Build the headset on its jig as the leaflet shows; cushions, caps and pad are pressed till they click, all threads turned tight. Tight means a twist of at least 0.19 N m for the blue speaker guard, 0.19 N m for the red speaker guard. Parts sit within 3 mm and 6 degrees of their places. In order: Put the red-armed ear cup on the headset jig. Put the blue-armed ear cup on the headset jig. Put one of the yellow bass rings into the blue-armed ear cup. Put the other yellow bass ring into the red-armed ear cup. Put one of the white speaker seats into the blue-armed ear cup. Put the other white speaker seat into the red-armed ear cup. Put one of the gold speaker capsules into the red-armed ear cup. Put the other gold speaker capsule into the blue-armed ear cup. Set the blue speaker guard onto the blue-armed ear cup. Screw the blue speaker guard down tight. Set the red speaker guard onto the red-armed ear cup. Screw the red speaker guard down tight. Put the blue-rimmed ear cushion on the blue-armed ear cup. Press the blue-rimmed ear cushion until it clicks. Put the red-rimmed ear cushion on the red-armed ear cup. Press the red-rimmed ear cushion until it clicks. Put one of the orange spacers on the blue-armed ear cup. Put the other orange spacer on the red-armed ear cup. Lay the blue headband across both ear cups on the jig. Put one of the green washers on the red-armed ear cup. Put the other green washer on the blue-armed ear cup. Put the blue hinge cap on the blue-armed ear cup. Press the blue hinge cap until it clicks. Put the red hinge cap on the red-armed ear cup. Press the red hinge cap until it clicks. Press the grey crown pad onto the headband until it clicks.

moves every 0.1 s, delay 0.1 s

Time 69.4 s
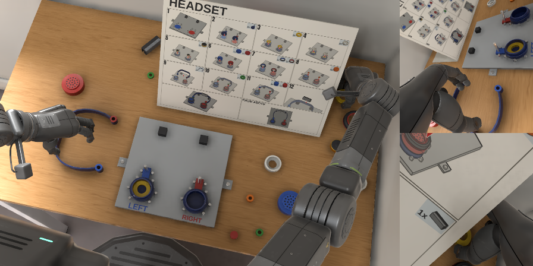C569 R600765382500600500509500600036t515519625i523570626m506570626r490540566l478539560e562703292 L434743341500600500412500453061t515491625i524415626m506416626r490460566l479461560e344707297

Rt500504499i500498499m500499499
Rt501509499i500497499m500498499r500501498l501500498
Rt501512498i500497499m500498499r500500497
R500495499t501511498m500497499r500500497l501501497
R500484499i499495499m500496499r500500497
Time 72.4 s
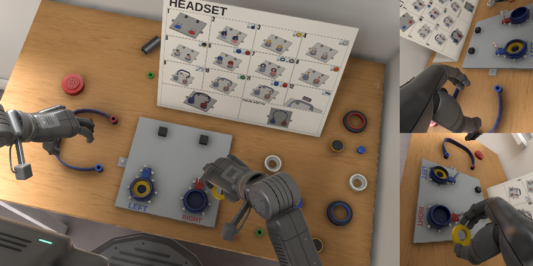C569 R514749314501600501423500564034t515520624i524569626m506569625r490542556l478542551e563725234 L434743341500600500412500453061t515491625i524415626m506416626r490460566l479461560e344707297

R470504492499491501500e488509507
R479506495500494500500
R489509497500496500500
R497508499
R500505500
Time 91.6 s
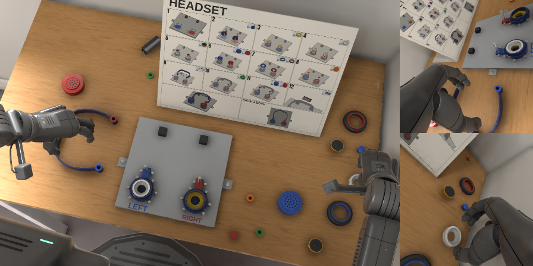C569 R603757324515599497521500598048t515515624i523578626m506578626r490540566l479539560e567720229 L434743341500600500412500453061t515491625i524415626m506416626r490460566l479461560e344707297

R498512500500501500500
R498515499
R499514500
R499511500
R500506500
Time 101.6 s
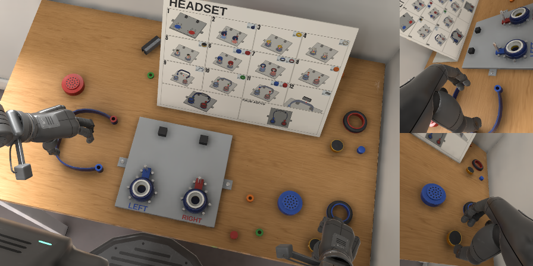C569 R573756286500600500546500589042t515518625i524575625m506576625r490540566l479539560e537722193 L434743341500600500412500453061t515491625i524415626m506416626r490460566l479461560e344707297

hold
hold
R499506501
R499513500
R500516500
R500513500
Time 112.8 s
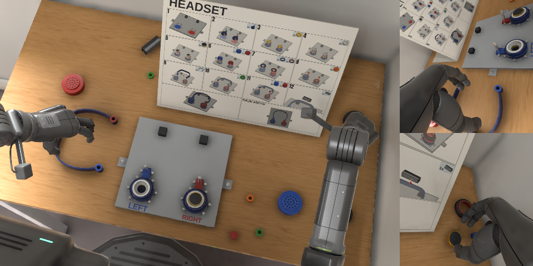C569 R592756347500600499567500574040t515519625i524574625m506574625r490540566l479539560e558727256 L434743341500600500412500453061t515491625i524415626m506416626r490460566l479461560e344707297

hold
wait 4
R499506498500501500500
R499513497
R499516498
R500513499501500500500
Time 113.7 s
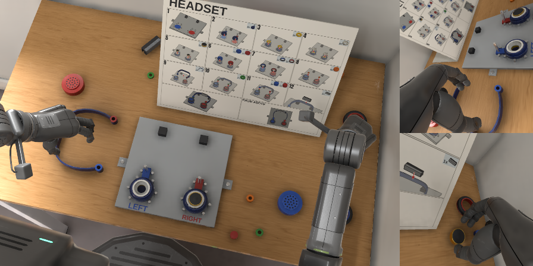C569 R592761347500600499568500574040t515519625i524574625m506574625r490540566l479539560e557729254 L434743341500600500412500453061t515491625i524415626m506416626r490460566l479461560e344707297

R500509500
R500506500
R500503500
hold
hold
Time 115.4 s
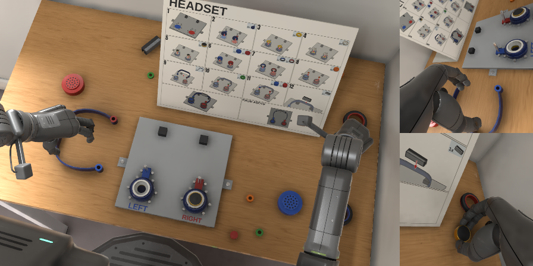C569 R592763347500600500568500574025t515527624i524567626m507567625r490540563l479540557e556729253 L434743341500600500412500453061t515491625i524415626m506416626r490460566l479461560e344707297

R500481500r500500497
R495468499500498500500t501509498l500500498
R486460497500493500500r500500497l500500498
R472464494500485500500
R457478490499475500500r500501497l500501498
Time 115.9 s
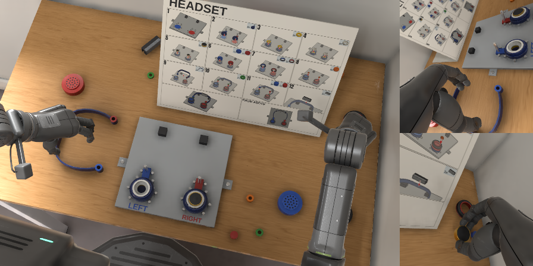C569 R586749346500600501560499580025t515527625i524567626m507567626r491540559l479540554e559727253 L434743341500600500412500453061t515491625i524415626m506416626r490460566l479461560e344707297

R448491487499469500500
R445497486500466501500
R444500487500466501500t500509498r499501498l500501498
R444501487499466501500
R443500487500466501500
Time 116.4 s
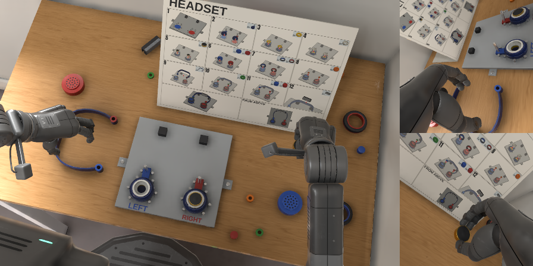C569 R559747339501600500507500600025t515527625i523567626m507567626r490542556l478542551e562726243 L434743341500600500412500453061t515491625i524415626m506416626r490460566l479461560e344707297

R443500487500466501500r500502499e502499494
R444501487500467501500
R444500487500466501500
R445500487500466501500
R444500487499466501500
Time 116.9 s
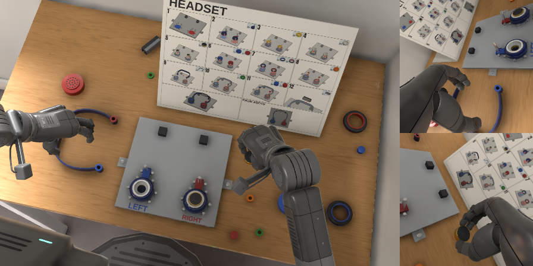C569 R530747332500600500450500587025t515527625i523567626m507567626r490543555l478542551e563726243 L434743341500600500412500453061t515491625i524415626m506416626r490460566l479461560e344707297

R444500488500467500500e494504520
R444500487500466501500e490505524
R444500487500466501500e487506527
R445499488499467501500e485505531
R445499488499467501500e481505533
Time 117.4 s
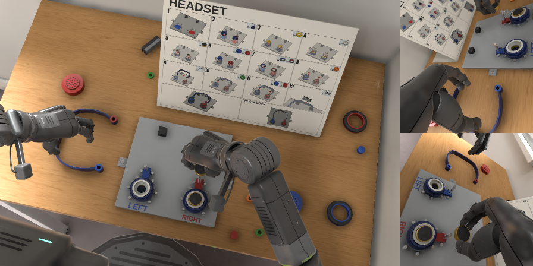C569 R502747326500600500410500544025t515527625i523567626m507567626r490543555l478542551e558728256 L434743341500600500412500453061t515491625i524415626m506416626r490460566l479461560e344707297

R447499488500468501500e478504534
R451500488500470501500e476504532
R456500489500473500500
R463501491500478500500
R471504493500484500500
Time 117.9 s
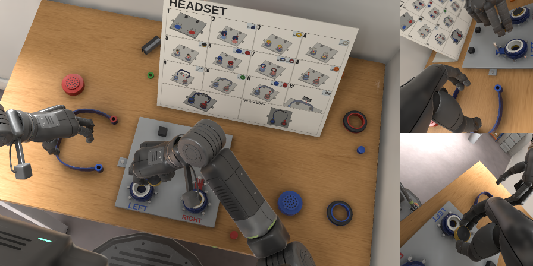C569 R477747321501600500400501495025t515527625i523567626m507567626r490543555l478542551e547729272 L434743341500600500412500453061t515491625i524415626m506416626r490460566l479461560e344707297

R480507495500489501500
R491509497500494501500
R498508499500497501500
hold
hold
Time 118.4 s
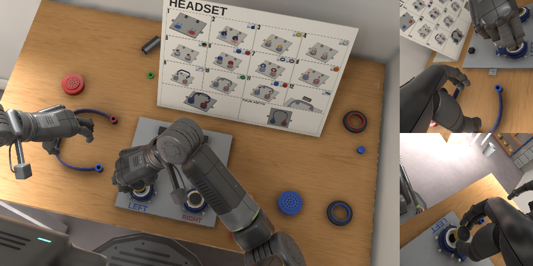C569 R472751319500600500401500483025t515527625i523567626m507567626r490543555l478542551e543730274 L434743341500600500412500453061t515491625i524415626m506416626r490460566l479461560e344707297

hold
hold
hold
R502499500
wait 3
R501501500
R501503499
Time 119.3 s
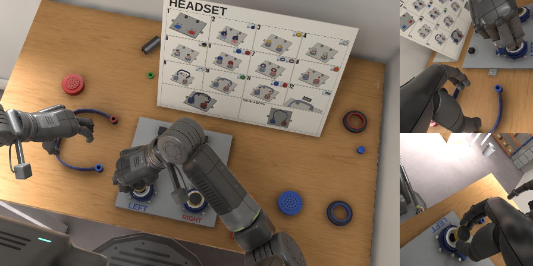C569 R472751319500600500401500484025t515527625i523567626m507567626r490543555l478542551e543730274 L434743341500600500412500453061t515491625i524415626m506416626r490460566l479461560e344707297

R502505499
R502505499
R501505499
R500505499
R501506500
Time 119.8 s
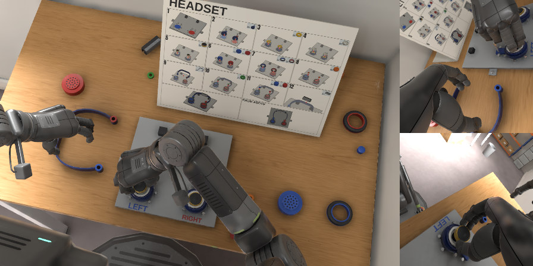C569 R472754319500600500401500483025t515527625i523567626m507567626r490543555l478542551e544730272 L434743341500600500412500453061t515491625i524415626m506416626r490460566l479461560e344707297

R501506500
R501505500
R501504500
R501504500
R501503500
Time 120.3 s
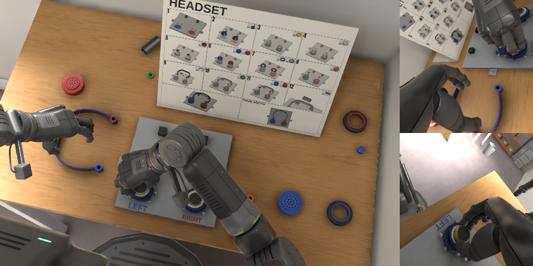C569 R472757319500600500401500484025t515527625i523567626m507567626r490543555l478542551e544731271 L434743341500600500412500453061t515491625i524415626m506416626r490460566l479461560e344707297

hold
R501501500
hold
hold
Rt500504499i500498499m500498499
Rt500501500i500501500m500500501
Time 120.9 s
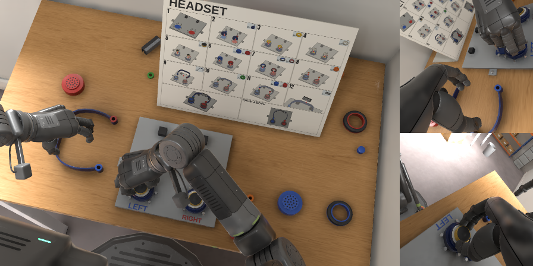C569 R472757319499600500401500483025t515526625i523567626m507567625r490543555l478542551e544731271 L434743341500600500412500453061t515491625i524415626m506416626r490460566l479461560e344707297

Rt500499500m500501500
Rt500499500i500502500m500502500
Rt500498500i500503500m500503500
Rt500498500i500503500m500504501
Rt500494500i500508500m500509501r500498504l500499503
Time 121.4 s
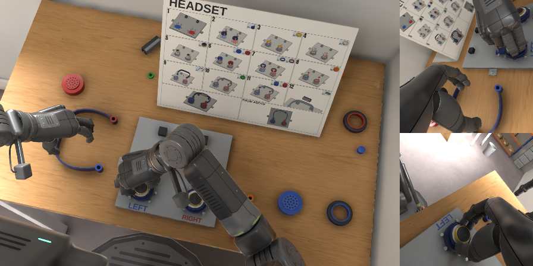C569 R472757319500600500401500484031t514523625i524570626m506568625r490543555l478542551e544731271 L434743341500600500412500453061t515491625i524415626m506416626r490460566l479461560e344707297

Rt500496500i500506500m500509501
Ri500503500m500510501r500498507l501498506
Rt501499500m500502500r500500504l500499504
Rm500498500r500500504l500500503
Rr500500502l500500502
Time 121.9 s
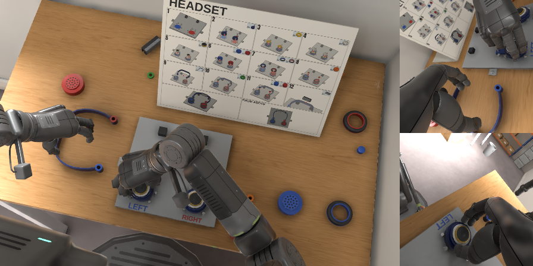C569 R472757319500600500401500484041t515519625i524575626m506577626r490541563l478540557e544731271 L434743341500600500412500453061t515491625i524415626m506416626r490460566l479461560e344707297

Rr500500502
Rr500500502
Rl500500501
Rr500499501
R500497500r500499501
R500494500l501499501
R500492500
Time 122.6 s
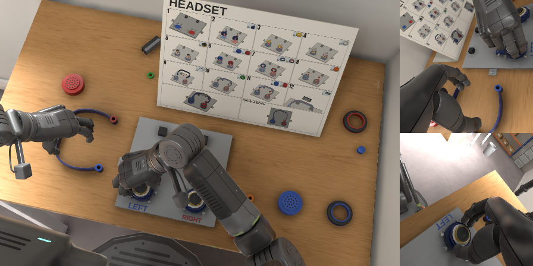C569 R472757319500600500401500484041t515519625i524575626m506575626r490540566l478540559e544731271 L434743341500600500412500453061t515491625i524415626m506416626r490460566l479461560e344707297

R501493501
R501493501
R500493501
R500495500
hold
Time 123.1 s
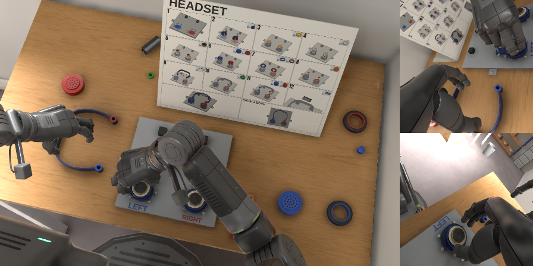C569 R472753320500600500401500483041t515519625i524575626m506575626r490540566l479539560e543730273 L434743341500600500412500453061t515491625i524415626m506416626r490460566l479461560e344707297

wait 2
Rt500506500i500494500m500494500
hold
Rt500506500i500494500m500494500
Rt500506500i500494500m500494500
Rt500505500i500494500m500494500
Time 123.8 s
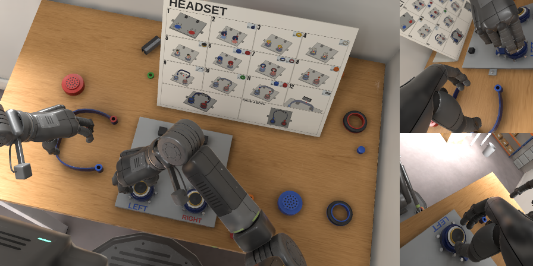C569 R472753319500600500401500484027t515526625i524567626m506568626r490540566l479539560e543730273 L434743341500600500412500453061t515491625i524415626m506416626r490460566l479461560e344707297

Rt500505500i500494500m500494500
Rt500505500i500494500m500494500
Rt500505500i500494500m500494500
Rt500506500i500494500m500494500
Rt500506500i500494500m500494500
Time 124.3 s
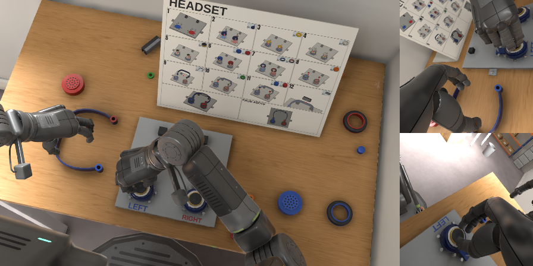C569 R472753319500600500401500484011t515533625i524559626m506559626r490540566l479539560e543730273 L434743341500600500412500453061t515491625i524415626m506416626r490460566l479461560e344707297

Rt499506500i500493500m500494500
Rt499506499i500494499m500494499
Rt500506499i500496499
Rt501505499i499496499m500497499r500500499
Rt501508497i499495498m499496498r500500497l500500498
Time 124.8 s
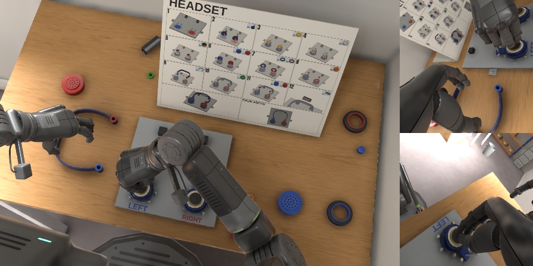C569 R472753319500600500401500484000t515541624i524551625m507551625r490540566l479539560e543730273 L434743341500600500412500453061t515491625i524415626m506416626r490460566l479461560e344707297

Ri499496498l501500497
Rt500504499i499498499m500498499r500500497
Rr500500497l500500497
R501501500
R501503500r500501498l500501499
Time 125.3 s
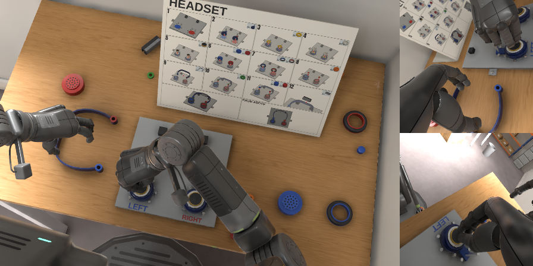C569 R472753319500600500401500484000t515541624i523550625m507551625r490540561l479539555e543730273 L434743341500600500412500453061t515491625i524415626m506416626r490460566l479461560e344707297

R501504500500500499500i500498499l500501499
R501504500
R501504500
R501504499
R501504499
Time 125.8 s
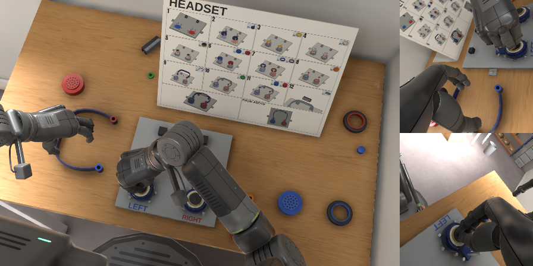C569 R472756319501600500401501484000t515542624i524550625m507551625r490541560l479540555e543730272 L434743341500600500412500453061t515491625i524415626m506416626r490460566l479461560e344707297

R501503500
R501502500
R501499500t501508497i499496499m499496498
Rt501511496i498494498m499494497r499501498l500501499
Rl500501498
Rr500501497
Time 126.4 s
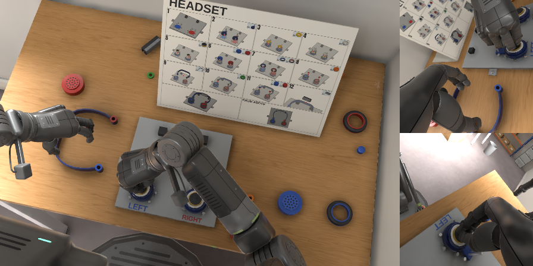C569 R472756320501600500401501484000t515543624i523550625m506550625r490542558l478541553e543730272 L434743341500600500412500453061t515491625i524415626m506416626r490460566l479461560e344707297

Rl500501498
Rr500501498
Rt501506498i499497499m500497499r500501498l500501498
R500496500t501502499i500499500m500499500r500501500l501500500
R500491499500500501500r500500502l501499501
R500488500i500498499r500499503l501498503
R501489500
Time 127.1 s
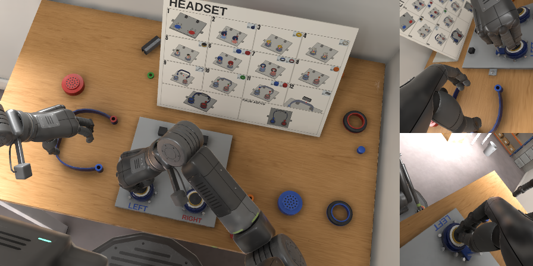C569 R472754319500600500401500483000t515542624i524551626m506551625r490542558l479541552e544730273 L434743341500600500412500453061t515491625i524415626m506416626r490460566l479461560e344707297

Rr500499502
Rt500504499i499498499m500498499l500500501
hold
hold
R508492499500505500500t500501500i500502501m500502500r500500501l500500501
R518487498500510500500t500486502i503515503m500516502r500500502l500500502
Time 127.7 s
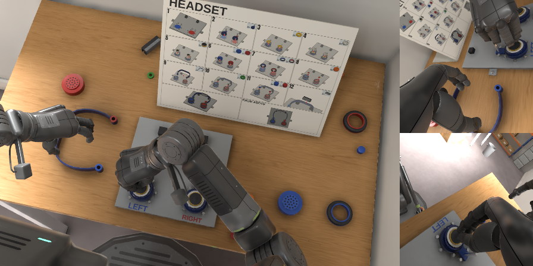C569 R473751319500600500401500486000t515542624i524551625m506551625r490541560l478540555e544730273 L434743341500600500412500453061t515491625i524415626m506416626r490460566l479461560e344707297

R531489497500519500500t500470501i501530501m501530501r499501503l500499504
R541495496500527501500t500466500i500528500m500532500r499501503
R546498496500532500500i499523498m500522499r500500502l501499503
R547499496500533500500i498512498m499511498r500500502e524497451
R547500496500534500500i499506499r500499501
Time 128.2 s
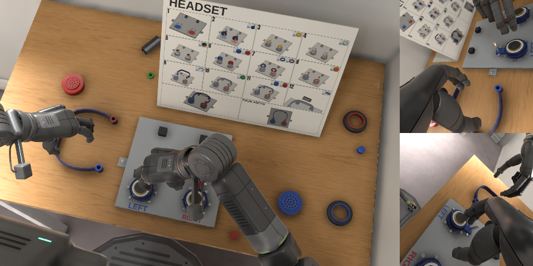C569 R492748317500600500405500531063t515507625i524585626m507586626r490542564l479539559e557728255 L434743341500600500412500453061t515491625i524415626m506416626r490460566l479461560e344707297

R547501496500534500500r500499501
R547500496500533499500r500499501
R547500496499533499500e509492457
R547500497499534500500e503494459
R547500497500534500500e498495462
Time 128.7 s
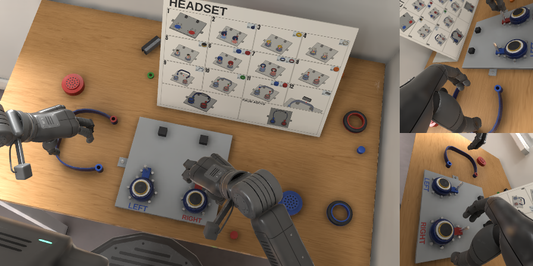C569 R514748315499600500435500576067t515506625i524587626m506588625r490541566l479539559e563724231 L434743341500600500412500453061t515491625i524415626m506416626r490460566l479461560e344707297

R547500497500533499500e494497466
R546500496500533499500
R546500497500533499500
R546501497499533500500
R546501497499533500500
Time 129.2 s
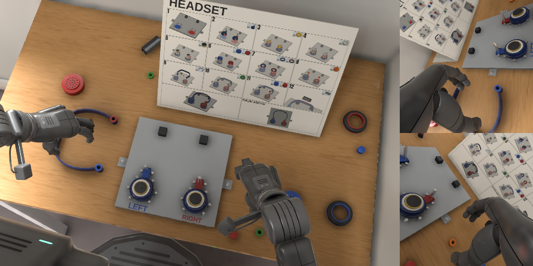C569 R540748313499600500494500600067t515506625i524587626m506588625r490541566l479539559e559724217 L434743341500600500412500453061t515491625i524415626m506416626r490460566l479461560e344707297

R544502497499532500500
R540504498500529499500
R533508498499525499500
R522515499499519499500
R514519500499513500500
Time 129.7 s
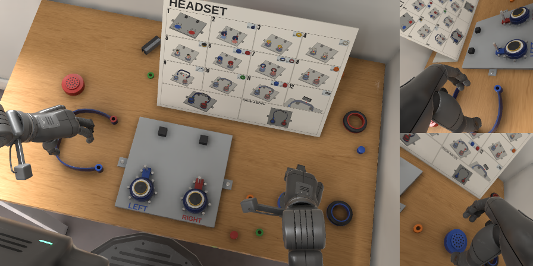C569 R558750311499600500538500593067t515506625i524587626m506588625r490541566l479539559e551728215 L434743341500600500412500453061t515491625i524415626m506416626r490460566l479461560e344707297

R505518501500507500500
R501513501
R500507501
hold
hold
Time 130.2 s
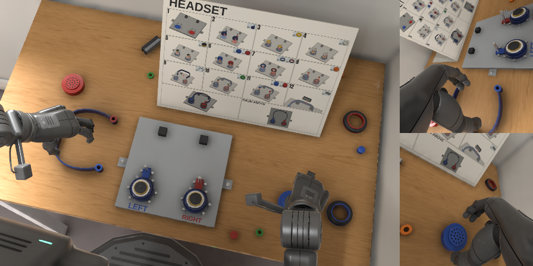C569 R560757311499600500546500589067t515506625i524587626m506588625r490541566l479539559e547730214 L434743341500600500412500453061t515491625i524415626m506416626r490460566l479461560e344707297

hold
hold
hold
R499500501
R499500502
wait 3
R500507500
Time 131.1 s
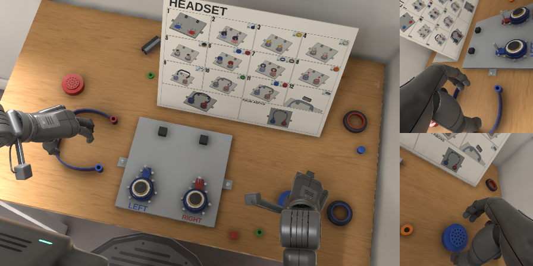C569 R560757311500600500546500589067t515506625i524587626m506588625r490541566l479539559e547730214 L434743341500600500412500453061t515491625i524415626m506416626r490460566l479461560e344707297

R500514500
R500516500
R500514500
R500510500
R500507501
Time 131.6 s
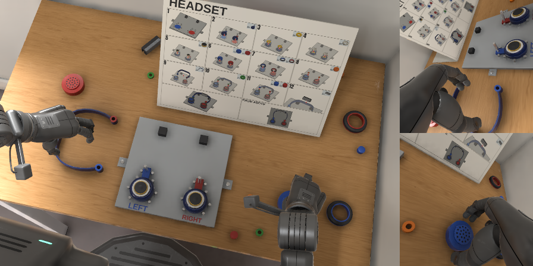C569 R560763311500600500546500589067t515506625i524587626m506588625r490541566l479539559e545730212 L434743341500600500412500453061t515491625i524415626m506416626r490460566l479461560e344707297

hold
R500501501
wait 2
Rt500504500i500496500m500495501
hold
Rt500504500i500496500m500495500
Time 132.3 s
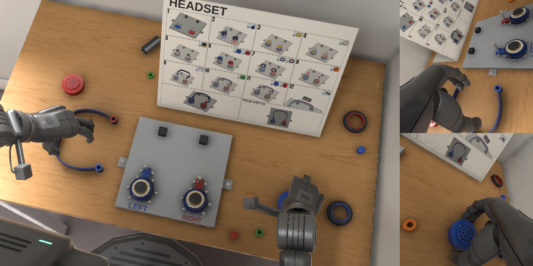C569 R560764311500600500546500589063t515507625i524585626m506586625r490541566l479539559e544731212 L434743341500600500412500453061t515491625i524415626m506416626r490460566l479461560e344707297

Rt500504500i500495500m500495500
Rt500504500i500495500m500495500
Rt500504500i500495500m500495500
Rt500499500i500495500m500495500
Rt500502500i500499500m500499500
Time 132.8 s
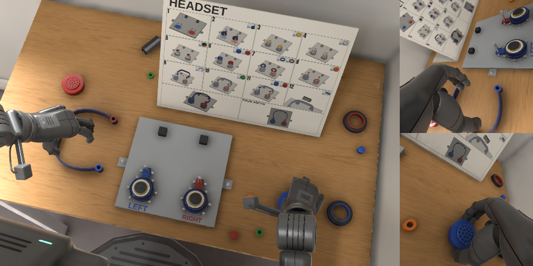C569 R560764311500600500546500589053t515511625i524579626m506579626r490541566l479539559e544731212 L434743341500600500412500453061t515491625i524415626m506416626r490460566l479461560e344707297

Rt500509499i500497499m500497499r500500499l500500499
Rt501516498i499496499m500496498r500500497l500500497
R501493501t501516498i499494499m500494498l501500497 L499500507500498500500
R501482501t501516498i499492499m500492498r500500497 L497501519500494500500
R496470501500498500500t501515498r500500497l501501497 L494503533500489500500
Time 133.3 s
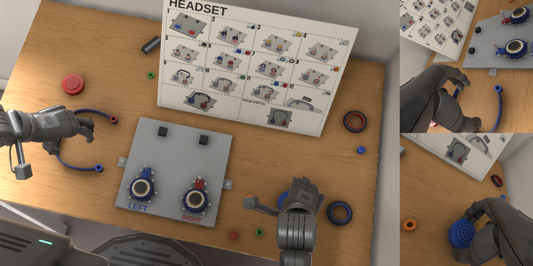C569 R560763311500600500546500589051t515513624i524579625m506579625r490541563l479539557e545730213 L434743342500600500412500452061t515491625i524415626m506416626r490460566l479461560e344708298

R488462502500493500500 L491504545500485500500
R476464503499485500500r500500497 L490505553500483500500
R465477504499476500500r500501497l500500498 L489505556500481500500
R458490505500469500500 L489506556500481500500
R456497504500467500500 L489505555501481500500
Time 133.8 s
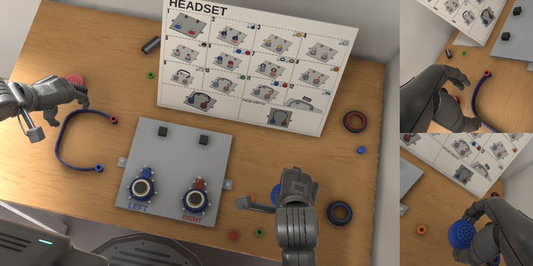C569 R549748312500600500522500597050t515513624i524579625m506578625r490541559l479540553e554727216 L429746366500600499429500429061t515491625i524415626m506416626r490460566l479461560e352712304

R456500504500467500500r500501498l500501498 L490507551501482500500
R455500504500467501500e514496516 L491509544500484501500
R455500505500467501500e512498521 L494514533500487501500
R455500505500467501500r499501499l500501499e511499527 L496518521501491500500
R455500504500467501500e509501531 L498519510501495500500
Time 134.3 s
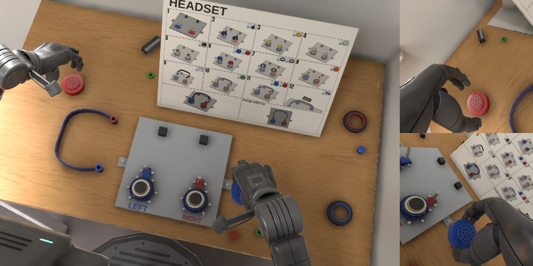C569 R524748315501600500460501591050t515513624i524579625m506578625r490542556l478541551e562724225 L425752389500600499452499412061t515491625i524415626m506416626r490460566l479461560e362715311

R455500504500467501500e504504535 L499516503
R455499504500467501500e499506539 L500509500
R455499505500467501500e494506542 L500504500
R454500505500467501500e489507544
R455500504500467501500e485507546
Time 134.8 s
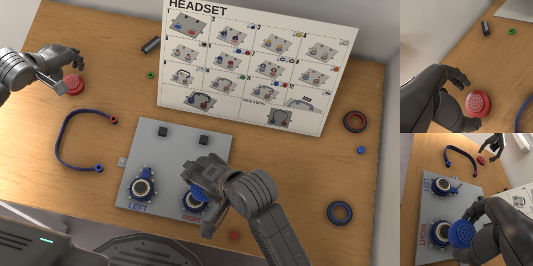C569 R504748316501600500419501559050t515513624i524579625m506578625r490543556l478542551e561727245 L425757390500600500454500411061t515491625i524415626m506416626r490460566l479461560e363717310

R456500504500467501500e481506546
R457499504500469501500e478504545
R460499503500471501500e477502543
R465500502500474500500e478501537
R471501502500479500500e479500530
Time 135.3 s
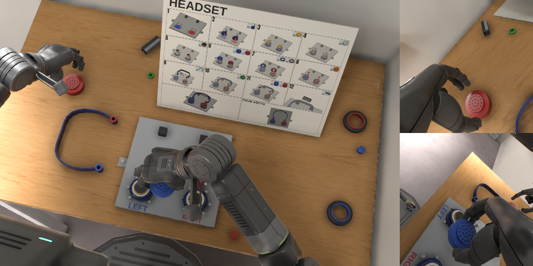C569 R482748319500600500400500508050t515513624i524579625m506578625r490543556l478542551e550729267 L425757390500600500454500411061t515491625i524415626m506416626r490460566l479461560e363717310

R475502502500483501500
R483505501500488501500
R491507500500493501500
R498507499500497500500
hold
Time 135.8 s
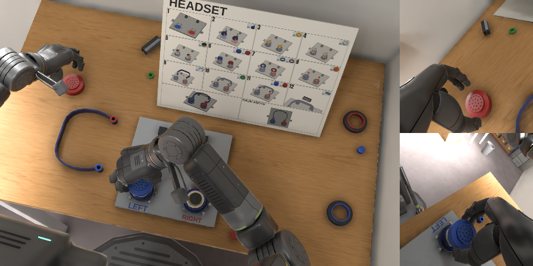C569 R472751320500600499401500484050t515513624i524579625m506578625r490543556l478542551e544729274 L425757390500600500454500411061t515491625i524415626m506416626r490460566l479461560e363717310

Rt500514498
hold
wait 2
L501498499
R501499499 L502498498
R501499498
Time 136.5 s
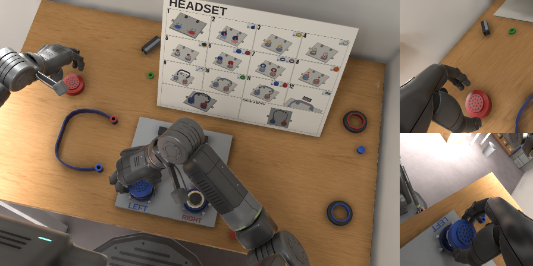C569 R472752319500600499401500484050t515513624i524578625m506578625r490543556l478542551e545729274 L425757390500600500454500411061t515491625i524415626m506416626r490460566l479461560e363717310

hold
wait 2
R501500500
R501502500
R500504499
R500505499
